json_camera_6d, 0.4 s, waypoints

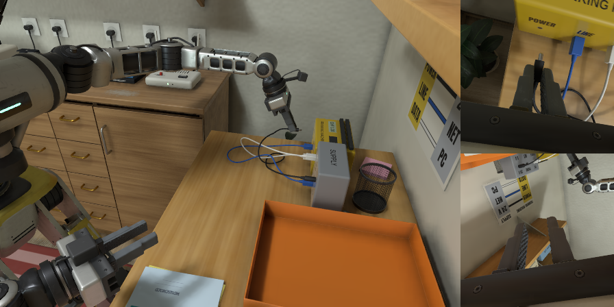R -143 135 542, 76 -35 55, -65 -42 63, 26. L 193 -85 1007, 45 80 40, -22 53 -82, 10. Base. Camera 552, 1 -84 -55
{"right": {"position": [-0.143, 0.135, 0.542], "rotation": [-0.006, 0.836, 0.549, -0.653, -0.419, 0.631], "gripper": 0.026}, "left": {"position": [0.193, -0.085, 1.007], "rotation": [0.868, -0.279, -0.411, -0.218, 0.529, -0.820], "gripper": 0.010}, "base": [0.000, 0.000, 0.000]}

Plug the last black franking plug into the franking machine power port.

{"right": {"position": [-0.144, 0.135, 0.542], "rotation": [-0.006, 0.835, 0.550, -0.653, -0.419, 0.631], "gripper": 0.026}, "left": {"position": [0.206, -0.063, 1.015], "rotation": [0.864, -0.278, -0.419, -0.224, 0.533, -0.816], "gripper": 0.000}, "base": [0.000, 0.000, 0.000]}
